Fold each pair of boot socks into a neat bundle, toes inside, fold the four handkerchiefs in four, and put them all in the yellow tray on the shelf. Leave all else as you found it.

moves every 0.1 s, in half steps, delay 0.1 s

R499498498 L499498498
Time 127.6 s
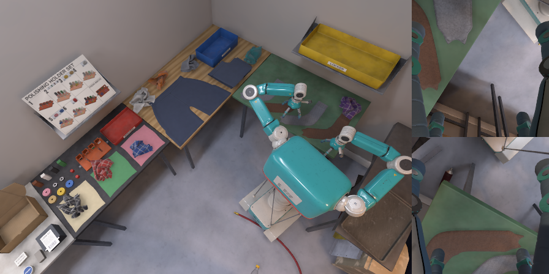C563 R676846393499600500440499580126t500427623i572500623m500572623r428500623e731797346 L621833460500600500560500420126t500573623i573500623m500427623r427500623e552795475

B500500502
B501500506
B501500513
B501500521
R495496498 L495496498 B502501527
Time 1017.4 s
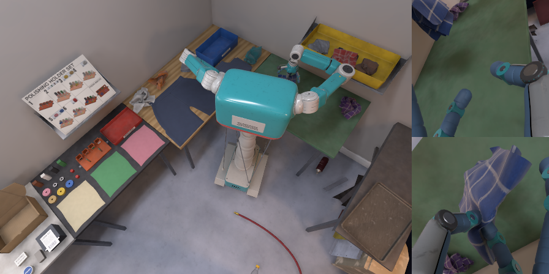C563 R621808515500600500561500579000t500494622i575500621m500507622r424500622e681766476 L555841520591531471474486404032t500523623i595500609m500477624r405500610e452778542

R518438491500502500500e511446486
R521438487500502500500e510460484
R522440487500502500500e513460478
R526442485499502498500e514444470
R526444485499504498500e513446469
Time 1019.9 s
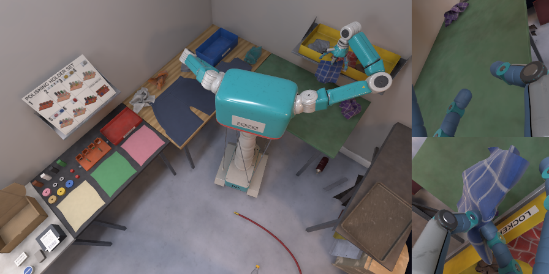C563 R668758492500600500566500575000t500494622i575500621m500507622r424500622e694733431 L555841520591531471474486404032t500523623i595500609m500477624r405500610e452778542

hold
hold
hold
hold
hold
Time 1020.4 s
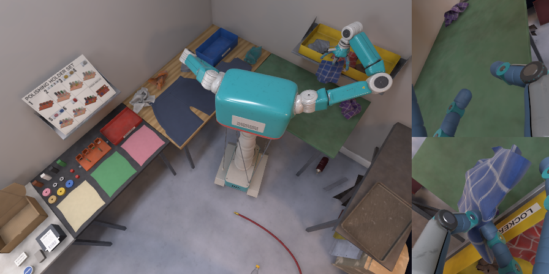C563 R669758491500600499566500575000t500494622i575500621m500507622r424500622e694733430 L555841520591531471474486404032t500523623i595500609m500477624r405500610e452778542

hold
hold
hold
hold
hold
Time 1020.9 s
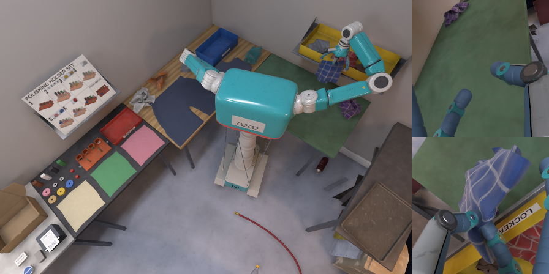C563 R669758491500600499566500575000t500494622i575500621m500507622r424500622e694733430 L555841520591531471474486404032t500523623i595500609m500477624r405500610e452778542

hold
hold
hold
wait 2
R502498499
R504498503
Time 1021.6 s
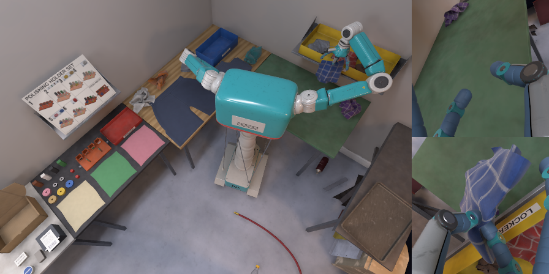C563 R669758491500600499566500575000t500494622i575500621m500507622r424500622e694733430 L555841520591531471474486404032t500523623i595500609m500477624r405500610e452778542

R509498509
R513498512
R517498516
R522498521
R522498522
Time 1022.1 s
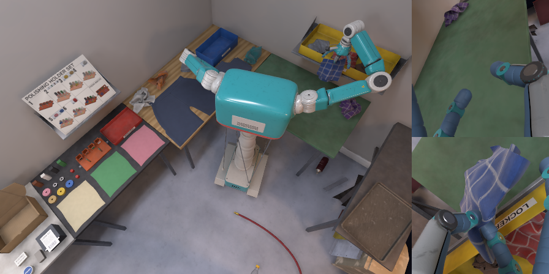C563 R673758495500600499566500575000t500494622i575500621m500507622r424500622e694734432 L555841520591531471474486404032t500523623i595500609m500477624r405500610e452778542

R522500522503500501500
R522500522e497494508
R522500522e495488512
R521498523e496492513
R522500525
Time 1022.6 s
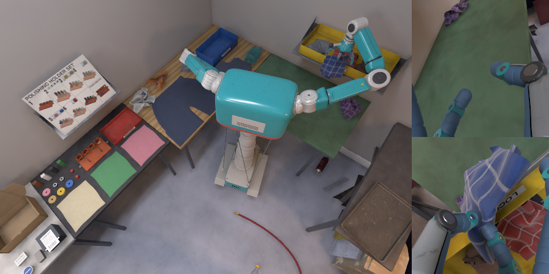C563 R679759501500600500566500575000t500494622i575500621m500507622r424500622e694733435 L555841520591531471475486404032t500523623i595500609m500477624r405500610e452778542

R522502525
R522502525
R521502523
R521504523e496496518
R521504523e494490514
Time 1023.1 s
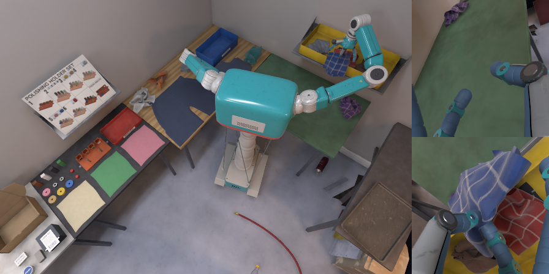C563 R684760508500600500566500575000t500494622i575500621m500507622r424500622e693734441 L555841520591531471474486404032t500523623i595500609m500477624r405500610e452778542

R521502523
R521504523
R521508523
R521508523
R520510521
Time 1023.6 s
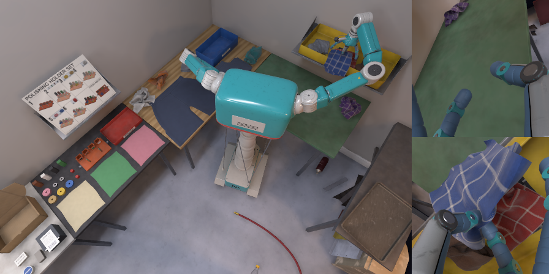C563 R691762515500600500566500575000t500494622i575500621m500507622r424500622e692733446 L555841520591531471475486404032t500523623i595500609m500477624r405500610e452778542

R520512521
R519512520
R519514520
R519516520
R517516521
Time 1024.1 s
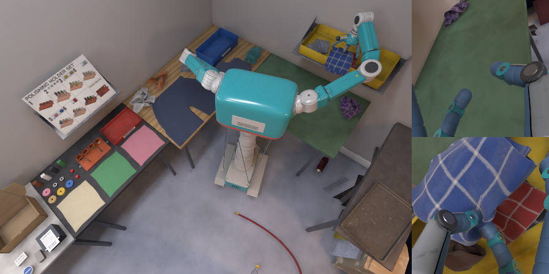C563 R696766521500600500566500575000t500494622i575500621m500507622r424500622e691735452 L555841520591531471474486404032t500523623i595500609m500477624r405500610e452778542

R517516521
R518518518
R515520517
R515520517
R515520517
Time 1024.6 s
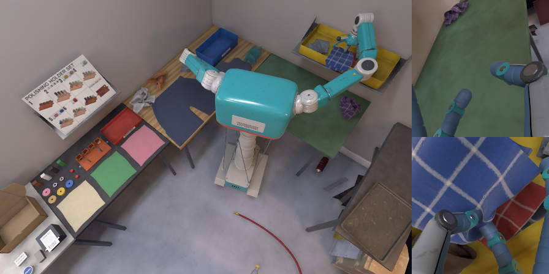C563 R701772527500600500566500575000t500494622i575500621m500507622r424500622e689738457 L555841520591531471474486404032t500523623i595500609m500477624r405500610e452778542

R515520517500498500500
R516520519
R516518519
R516518519
R518516518
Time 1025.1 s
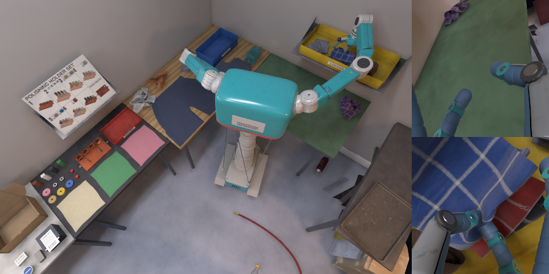C563 R706778532499600500565500576000t500494622i575500621m500507622r424500622e687741463 L555841520591531471475486404032t500523623i595500609m500477624r405500610e452778542

R519514520
R519510520501500497500
R518506522
R517502521
R514500515
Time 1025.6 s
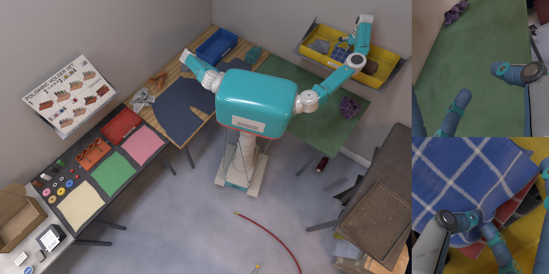C563 R711782538500600500565500576000t500494622i575500621m500507622r424500622e683743471 L555841520591531471475486404032t500523623i595500609m500477624r405500610e452778542

R509498509
R504498504
hold
hold
hold
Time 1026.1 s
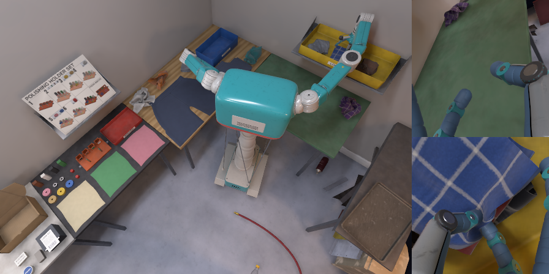C563 R712782540500600501565499576000t500494622i575500621m500507622r424500622e678743477 L555841520591531471475486404032t500523623i595500609m500477624r405500610e452778542

R502496499t500511493i502500500m500482489r498500499
R502494499504500498500t500502497i508500496m500493495r490500495
R502492499506500495500t500491500i514500492m500507500r488500494
R504492500508500494500t500488501m500512502r485500491
R506492504508500494500t500488502i511500492m500513503r490500493
R508490507508500494500t500494501i509500493m500508502
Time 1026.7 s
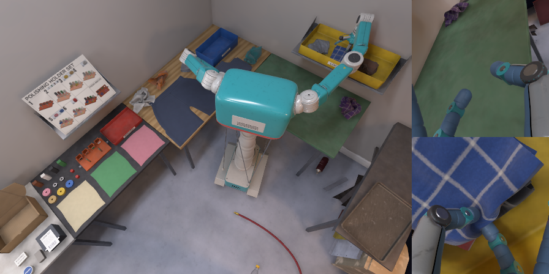C563 R713781540503600504565495576011t500487622i587500616m500511621r412500615e681743474 L555841520591531471474486404032t500523623i595500609m500477624r405500610e452778542

R507490510508500494500r497500497
R509490509508500494500m500501500r497500497
R508490507506500495500r497500497
R505488506506500495500r498500498
R503484505506500495500
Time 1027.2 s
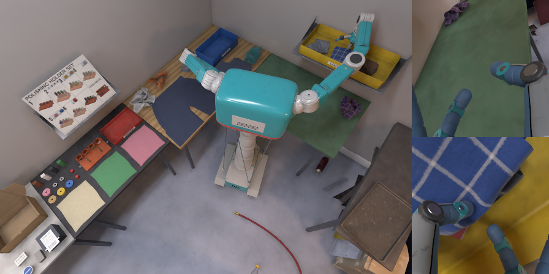C563 R716780543509599511565486575024t500481623i596500609m500519623r408500612e682742473 L555841520591531471474486404032t500523623i595500609m500477624r405500610e452778542

R504482503504500496500r498500498
R502482499r498500498
R499482498
R498482496498500501500r497500497
R498482496
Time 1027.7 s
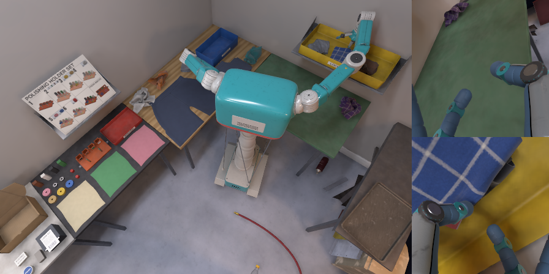C563 R717776544512598514565482574024t500481623i596500609m500519623r410500614e681741473 L555841520591531471474486404032t500523623i595500609m500477624r405500610e452778542

R497482495498500501500
R495482494498500501500
R495484494499500503500
R495486494
R496490493498500501500
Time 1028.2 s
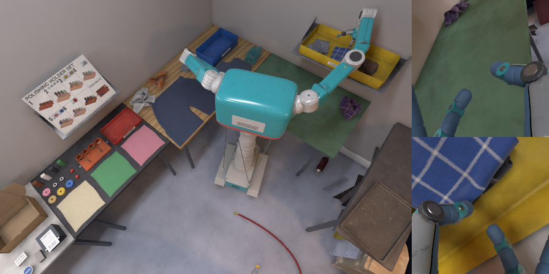C563 R716772543510599512565484575024t500481623i596500609m500519623r410500614e680739474 L555841520591531471474486404032t500523623i595500609m500477624r405500610e452778542

R497492495
hold
hold
hold
R497494495e503492492
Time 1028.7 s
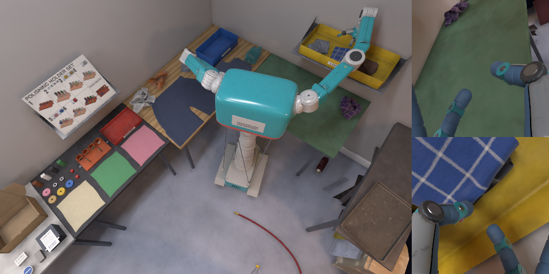C563 R715771543510599511565485575024t500481623i596500609m500519623r410500614e680738474 L555841520591531471474486404032t500523623i595500609m500477624r405500610e452778542

R493490490
R487484484
R482478478
R476472470499502503500
R469470464
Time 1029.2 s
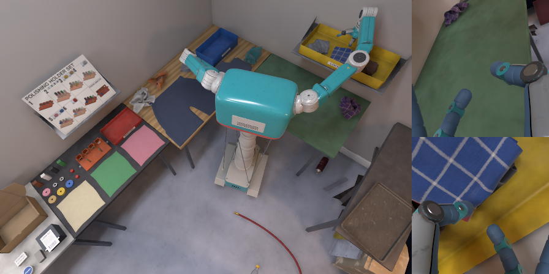C563 R712768539510599511565485575024t500481623i596500609m500519623r410500614e682736469 L555841520591531471474486404032t500523623i595500609m500477624r405500610e452778542

R465474462
R465480457
R464486455
R464490455
R462492456
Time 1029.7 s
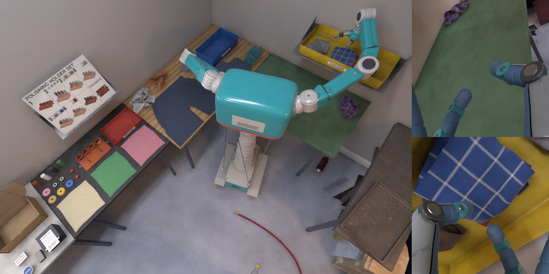C563 R703763529510599511565485574024t500481623i596500609m500519623r410500614e688734456 L555841520591531471474486404032t500523623i595500609m500477624r405500610e452778542

R462492456
R468494463e508492462
R476496470
R482496478
R488496486
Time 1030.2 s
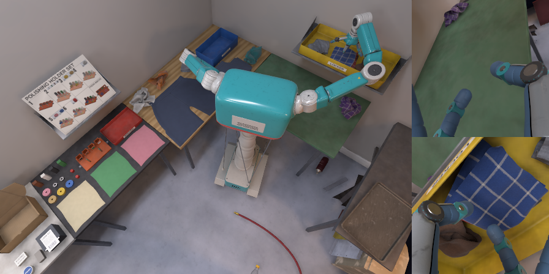C563 R695761519510599511565485574024t500481623i596500609m500519623r410500614e692733446 L555841520591531471474486404032t500523623i595500609m500477624r405500610e452778542

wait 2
R499498498
hold
Rt500495500m500504500
R495496494t500494500m500506500
R488496486498500501500
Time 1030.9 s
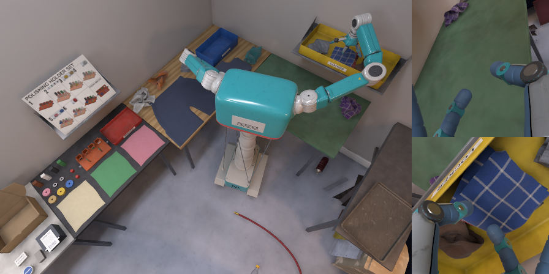C563 R694762518509599511565486574026t500480623i596500609m500520623r410500614e692732444 L555841520591531471474486404032t500523623i595500609m500477624r405500610e452778542

R478498473496500502500
R469498462497500504500
R460500451496500504500
R454500445496500504500
R452502446494500505500
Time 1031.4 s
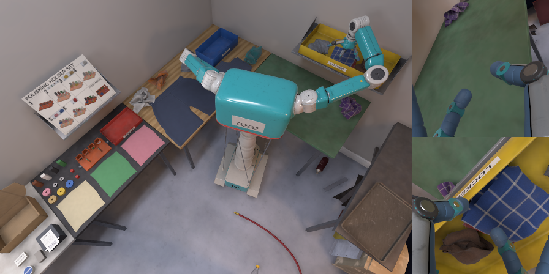C563 R689762512508599509566488574036t500475623i596500609m500525623r410500614e693732438 L555841520591531471474486404032t500523623i595500609m500477624r405500610e452778542

R456502448494500505500
R461504454494500505500
R466508459494498505500
R468518463496500504500
R470532463497500504500
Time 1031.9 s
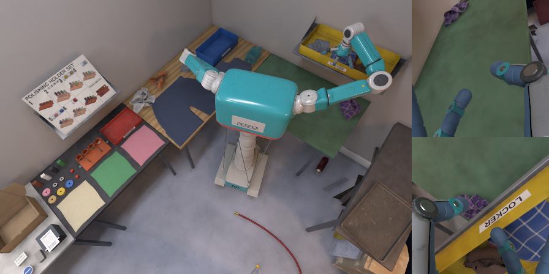C563 R677763499504600504566495575036t500475623i596500609m500525623r410500614e694732430 L555841520591531471474486404032t500523623i595500609m500477624r405500610e452778542

R472550467497500504500
R476564470497500504500
R480572474
R486574480498500501500e503510483
R490570489498500501500e503508492
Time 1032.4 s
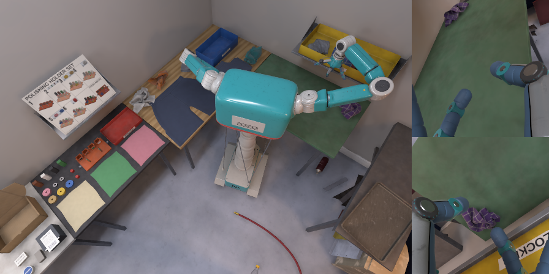C563 R670776490501600501566499575036t500475623i596500609m500525623r410500614e695735422 L555841520591531471474486404032t500523623i595500609m500477624r405500610e452778542

R497566495499500503500
R502566495
R504568494
R505568493
R507568492
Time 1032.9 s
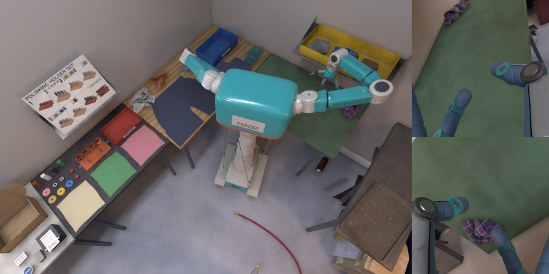C563 R669798488500600500566500575036t500475623i596500609m500525623r410500614e696738421 L555841520591531471474486404032t500523623i595500609m500477624r405500610e452778542

R508568489
R510568488
R512568487
R512566487
R513562487
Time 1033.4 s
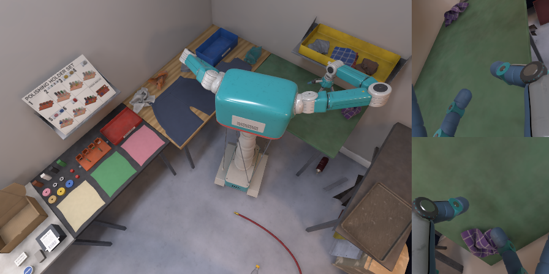C563 R671817486500600500566500575036t500475623i596500609m500525623r410500614e697744421 L555841520591531471474486404032t500523623i595500609m500477624r405500610e452778542

R515560486502498499500
R516558483506498495500
R519556479512500492500
R526556476515500490500
R531556473514500488500
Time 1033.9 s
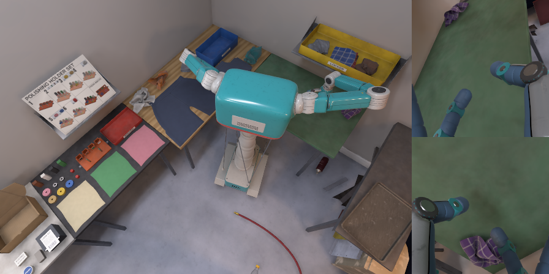C563 R676834482503600504565495575036t500475623i596500609m500525623r410500614e698749419 L555841520591531471474486404032t500523623i595500609m500477624r405500610e452778542

R535556471514500488500
R538552469514500488500
R542548468512500489500
R544544467512500489500
R544540467514500488500
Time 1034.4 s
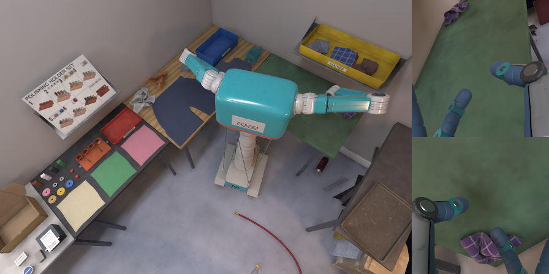C563 R686849474514598516564479574036t500475623i596500609m500525623r410500614e697751412 L555841520591531471474486404032t500523623i595500609m500477624r405500610e452778542

R545536469514502488500
R545532469514502488500
R549530469514500488500
R552528469514500488500
R554526470513500487500e499508489
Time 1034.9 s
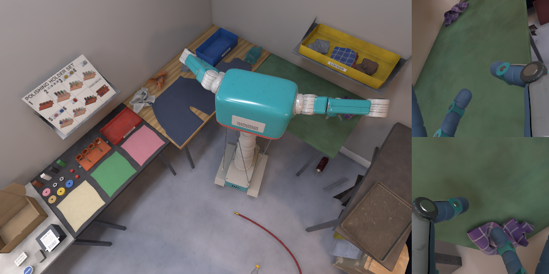C563 R698859467523593527562464570036t500475623i596500609m500525623r410500614e696753407 L555841520591531471474486404032t500523623i595500609m500477624r405500610e452778542

R556524469513500487500e499510489
R558522469514500488500e498516487
R561518469514500488500e498516487
R559516470514500488500e498518487
R550512475512500489500
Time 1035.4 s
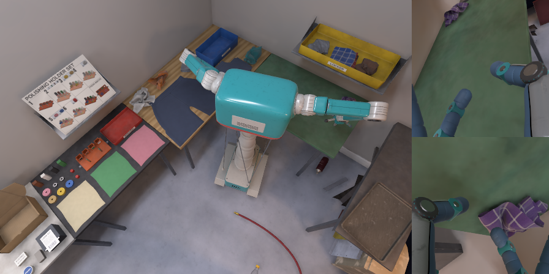C563 R715866458535585540556447564036t500475623i596500609m500525623r410500614e696756404 L555841520591531471474486404032t500523623i595500609m500477624r405500610e452778542

R541506479509500491500
R529502486506500495500
R518500491
R509498496502500499500
hold
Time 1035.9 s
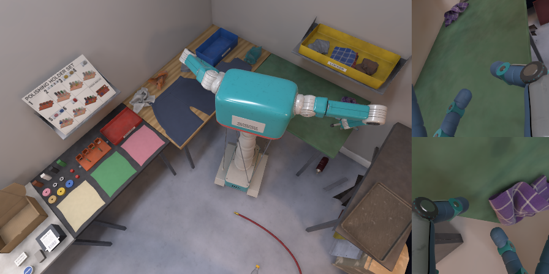C563 R725868453540580546552439560036t500475623i596500609m500525623r410500614e695759401 L555841520591531471474486404032t500523623i595500609m500477624r405500610e452778542

hold
hold
hold
R501500506501502497500t500505500m500495500r493500494
R504504512503504496500
R505510524504510496500t500505500m500495500
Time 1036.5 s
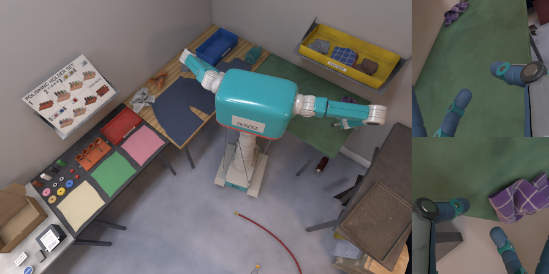C563 R726869454541579546552438559032t500478623i596500609m500523623r408500612e695760401 L555841520591531471474486404032t500523623i595500609m500477624r405500610e452778542

R508516534507514492500t500503499m500495498r497500497
R512522546508518489500t500507497i497500503m500488495r500500499
R514524551510520488500t500502499i501500500m500496498r498500498
R513522547509520491500t500505498i497500503m500492497r499500499
R511518539507518492500t500497502i501500499m500505503r497500497
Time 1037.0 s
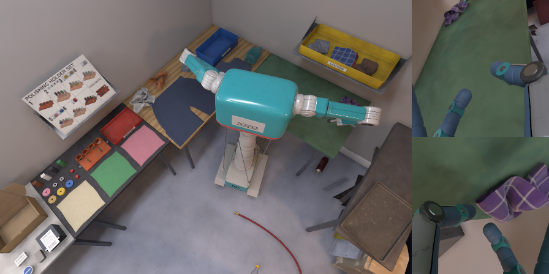C563 R729873463553572545555431548015t500484621i595500609m500513620r408500612e697770406 L555841520591531471474486404032t500523623i595500609m500477624r405500610e452778542

R507512528505512493500m500506503e500530527
R504506516504506496500
hold
R500500500i502500498
R500498500
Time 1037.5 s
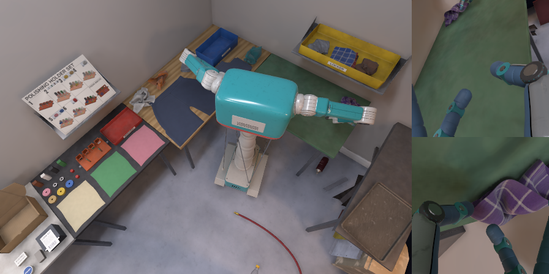C563 R731877470560568542555426539023t500482623i595500610m500518623r408500612e697777412 L555841520591531471475486404032t500523623i595500609m500477624r405500610e452778542

hold
Ri503500498
hold
Rt500498500i501500498m500502500
R502500499
R504504500
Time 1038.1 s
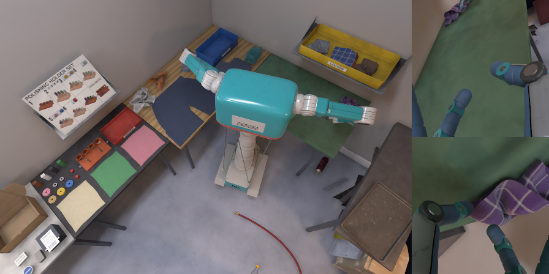C563 R731877470560568542555426539025t500481623i595500609m500519623r408500612e697777412 L555841520591531471474486404032t500523623i595500609m500477624r405500610e452778542

R507506501i500500501
R511508504i501500500
R514510506500502500500
R517510507
R518506509
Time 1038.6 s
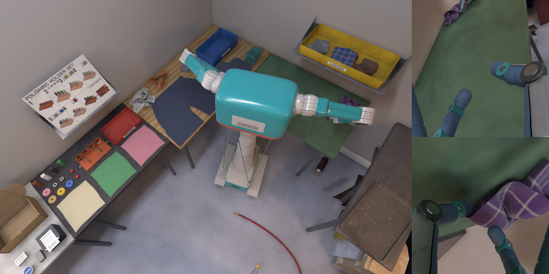C563 R734880471560568542556426539027t500480623i596500609m500520623r408500612e696780413 L555841520591531471474486404032t500523623i595500609m500477624r405500610e452778542

R518502509
R519500511498500501500
R519500511
R519498511
R517498512
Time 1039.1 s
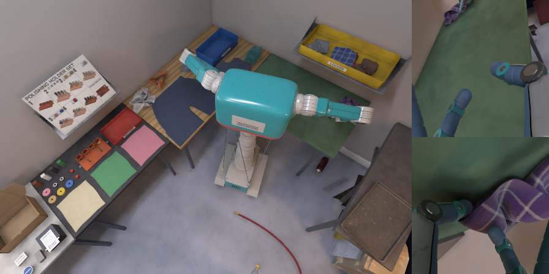C563 R739881474560568541556427539027t500480623i595500609m500520623r408500612e696782415 L555841520591531471474486404032t500523623i595500609m500477624r405500610e452778542

R514498511
R510498506
R506498504
R504498503
hold
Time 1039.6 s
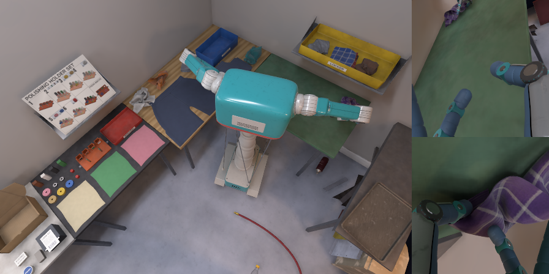C563 R742881476560568541556427539027t500480623i595500609m500520623r408500612e696783417 L555841520591531471474486404032t500523623i595500609m500477624r405500610e452778542

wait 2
Rt500505500m500495500r496500496
hold
Rt500505500m500495500
Rt500505500m500495500
Rt500505500m500495500
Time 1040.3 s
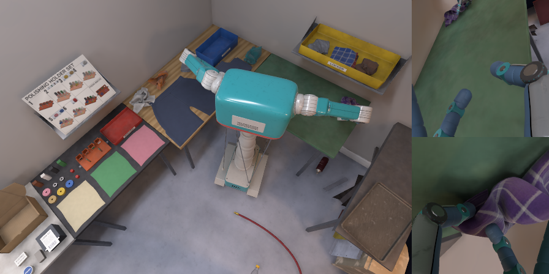C563 R742881477560568541556427539018t500484623i595500609m500516623r408500612e696783418 L555841520591531471474486404032t500523623i595500609m500477624r405500610e452778542

Rt500505500m500495500
Rt500505500m500495500
Rt500505500m500495500
Rt500505500m500494500
Rt500505500m500494500
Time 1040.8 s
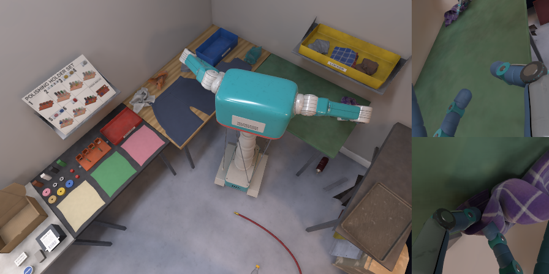C563 R742881476560568541556427539006t500491623i595500609m500510624r408500612e696783418 L555841520591531471474486404032t500523623i595500609m500477624r405500610e452778542

Rt500505500m500493501
Rt500507499m500491501
Rt500505498m500490499
Rt500511494i499500500m500482492r497500497
Rt500517489i497500502m500471484r499500500
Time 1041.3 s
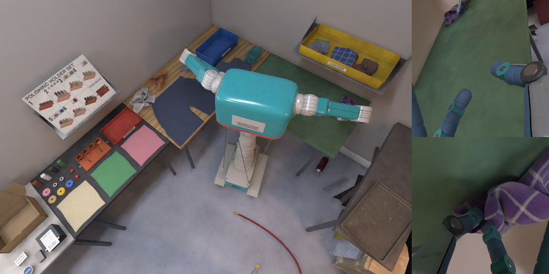C563 R742881476560568541556427539000t500495626i595500609m500508628r408500612e696783418 L555841520591531471474486404032t500523623i595500609m500477624r405500610e452778542

Rt500522486i495500504m500467479r502500502
Ri495500504r504500503
Ri497500503r505500504
R500496500i498500502r505500504
Ri498500501r504500503
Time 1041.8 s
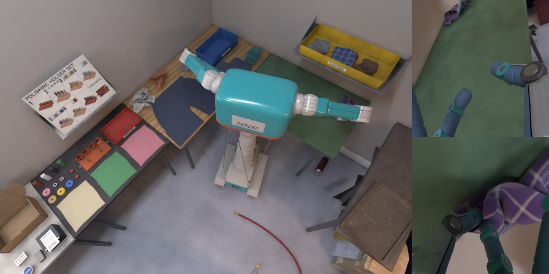C563 R742881476560568541556427539000t500494626i587500616m500506628r411500615e696783418 L555841520591531471474486404032t500523623i595500609m500477624r405500610e452778542

hold
hold
hold
R502496499502500499500i503500498
hold
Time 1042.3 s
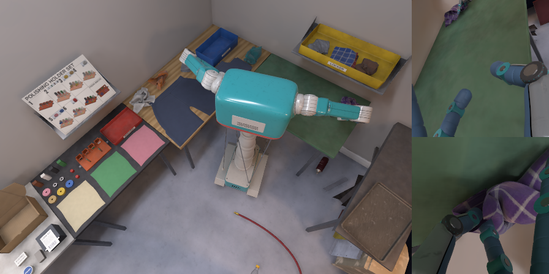C563 R742881477560568541556427539000t500494626i581500620m500506628r415500618e696783418 L555841520591531471474486404032t500523623i595500609m500477624r405500610e452778542

hold
hold
R500498500
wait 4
R497494499501498502500
R496490497
R493484495498498501500
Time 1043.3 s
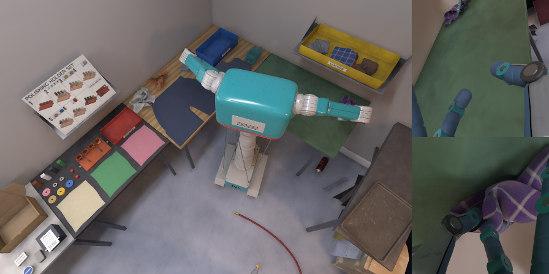C563 R742880477560568542556427539000t500494626i582500619m500506628r415500618e696783417 L555841520591531471474486404032t500523623i595500609m500477624r405500610e452778542

R487480493497498504500
R484472490496498504500
R481468489496496504500
R484470490496496506500
R487476491
